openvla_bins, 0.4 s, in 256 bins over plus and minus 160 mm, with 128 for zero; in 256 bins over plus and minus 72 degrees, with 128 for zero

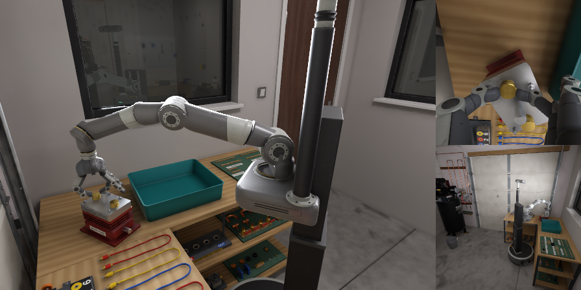R -533 214 1092, 0 94 35, 84 -19 51, 27, tips 0 -27 159, 30 110 169, 0 24 161, -30 107 171. Base. Camera 753, 0 -94 -35

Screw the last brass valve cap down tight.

127 128 129 128 75 107 56 128 122 130 128 129 127 128 135 130 128 129 127 128 128 128
